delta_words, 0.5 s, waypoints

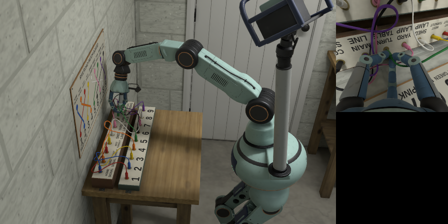R -224 1129 1621, -11 93 -34, -65 -33 -69, 6, tips 0 -16 148, 7 5 146, -6 5 146. Base. Camera 1239, 1 57 82, 100 -2 0

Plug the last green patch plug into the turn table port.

R left 3 down 3 near 1 tipaway 0 close 6t500511495i496493497m504493497 B500500500
